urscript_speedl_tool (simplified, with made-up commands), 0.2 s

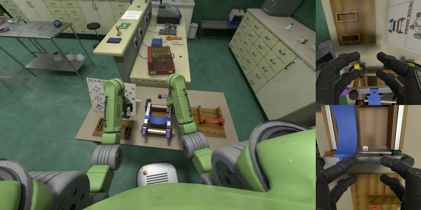R 87 630 388, -2 100 -2, 11 2 99, 44, tips 19 -30 146, 18 29 146, -18 30 146, -18 -30 146. L -207 624 351, 0 100 0, 20 0 98, 29, tips 19 22 147, 18 -23 147, -18 -22 146, -18 23 147. Base. Head -8 56. Camera 812, 0 83 56, 100 0 0

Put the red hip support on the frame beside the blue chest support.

right: speedl(in_tool([-0.221, 0.079, -0.015, 0.03, -0.01, -0.02]), a=5)
right: rq_move(179)
right: set_thumb([0.000, 0.000, 0.000])
right: set_index([0.000, 0.000, 0.000])
right: set_middle([0.000, 0.000, 0.000])
right: set_ring([0.000, 0.006, 0.001])
left: speedl(in_tool([0.000, 0.000, 0.000, 0.00, 0.00, 0.00]), a=5)
left: rq_move(197)
left: set_thumb([0.000, 0.000, 0.000])
left: set_index([0.000, 0.000, 0.000])
left: set_middle([0.000, 0.000, 0.000])
left: set_ring([0.000, 0.000, 0.000])
set_base([0.000, 0.000, 0.00])
set_head([0.00, 0.00])
